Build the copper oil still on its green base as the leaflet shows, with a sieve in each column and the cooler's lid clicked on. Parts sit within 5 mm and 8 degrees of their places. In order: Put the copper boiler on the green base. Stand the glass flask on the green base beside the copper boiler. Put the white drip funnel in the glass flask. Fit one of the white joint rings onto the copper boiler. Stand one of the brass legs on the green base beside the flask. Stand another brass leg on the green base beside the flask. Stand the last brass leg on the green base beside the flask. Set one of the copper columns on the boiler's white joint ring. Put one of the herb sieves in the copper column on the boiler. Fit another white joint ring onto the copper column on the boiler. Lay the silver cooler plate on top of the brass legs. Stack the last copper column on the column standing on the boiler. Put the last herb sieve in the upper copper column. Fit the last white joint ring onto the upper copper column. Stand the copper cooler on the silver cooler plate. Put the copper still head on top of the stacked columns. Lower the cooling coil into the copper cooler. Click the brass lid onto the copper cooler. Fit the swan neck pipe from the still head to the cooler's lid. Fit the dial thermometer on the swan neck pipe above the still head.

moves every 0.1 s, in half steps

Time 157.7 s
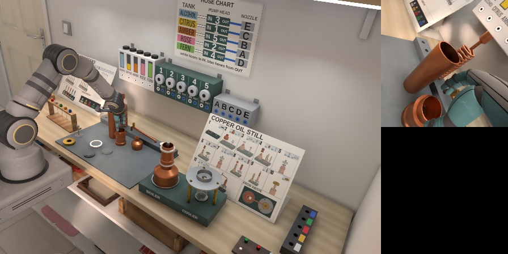C529 R428677561499600500510500600058t513504605i520575605m505575605e399576487

hold
R501512499e502506504
R503526497501500499500e512514505
R503536497e520520507
R504538498
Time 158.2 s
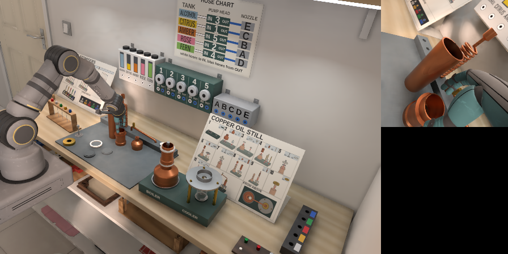C529 R428680561500600500510500600058t513504605i520575605m505575605e400577488

R501528499
hold
hold
hold
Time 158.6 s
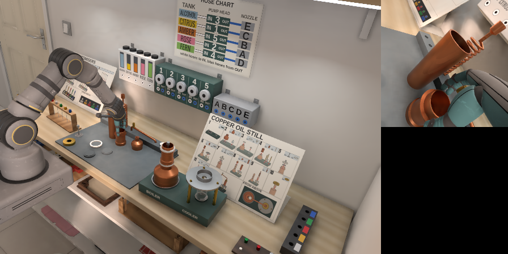C529 R429684560500600500510500600058t513504605i520575605m505575605e403579488

hold
Rt500503500i500498500m500497500
Rt500505500i500495500m500495500
hold
Rt500505500i500495500m500495500
